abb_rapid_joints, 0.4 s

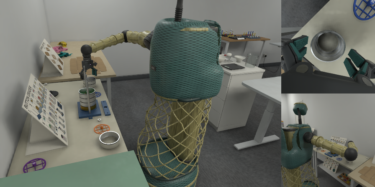R joints 142 97 29 123 81 85 -88, 499 -533 79, 0 1 -100, 89 46 0, 112. Torso joints 628. Base. Camera 812 995 698, -42 -79 -45, -89 45 4
MoveAbsJ [141.5,96.8,28.9,123.2,80.6,84.9,-87.6], vmax, fine, tool0;
g_MoveTo 112.0;
Set_torso [627.7];
Set_base [0.0,0.0,0.0];

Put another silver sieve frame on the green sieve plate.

MoveAbsJ [140.2,95.8,26.4,122.5,79.2,80.9,-87.3], vmax, fine, tool0;
